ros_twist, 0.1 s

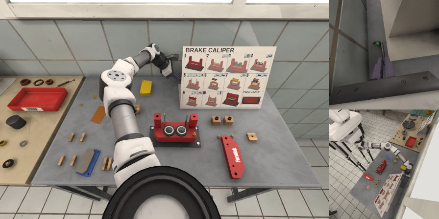R 921 -115 41, 3 -63 -78, -100 0 -3, 8. Base. Head -3 52. Camera 245 -4 605, 62 -3 -79, -5 -100 0

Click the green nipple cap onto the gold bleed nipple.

twist: {linear: {x: -0.003, y: 0.107, z: 0.017}, angular: {x: 0.15, y: 0.08, z: 0.07}}
gripper: {position: 0.000}
cmd_vel: {linear: {x: 0.000, y: 0.000}, angular: {z: 0.00}}
head: {pan: 0.00, tilt: 0.00}
